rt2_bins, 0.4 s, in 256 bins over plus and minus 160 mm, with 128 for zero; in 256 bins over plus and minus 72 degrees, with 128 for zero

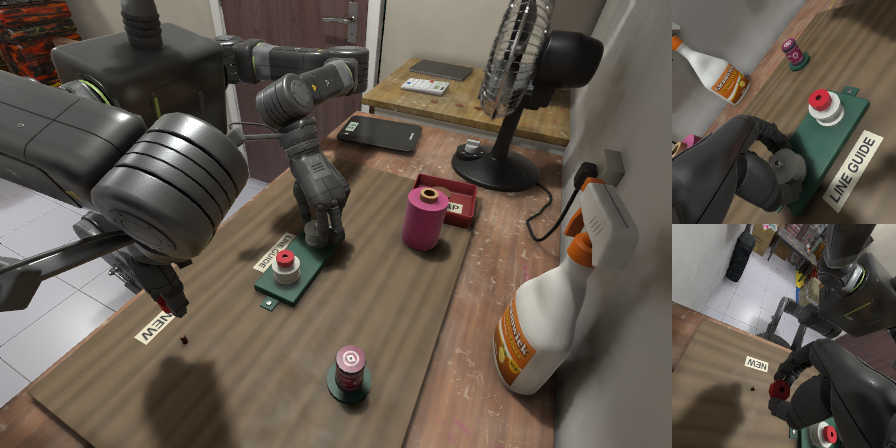R 467 -373 136, 0 0 -100, -95 30 0, 20, tips 16 29 124, 23 63 126, 7 64 125, -10 43 56, -22 41 51. L 508 -113 50, 0 0 -100, -90 43 0, 36, tips 15 -20 124, 24 -71 125, 6 -72 125, -11 -43 56, -22 -42 51. Base. Camera 742 -508 459, -34 68 -65, 89 46 2

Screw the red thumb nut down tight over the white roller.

0 128 128 128 128 128 128 243 128 128 128 128 128 128 128 128 128 128 128 128 128 128 128 128 129 128 128 128 127 151 127 141 131 129 121 129 128 120 130 128 128 128 128 128 128 128 128 128
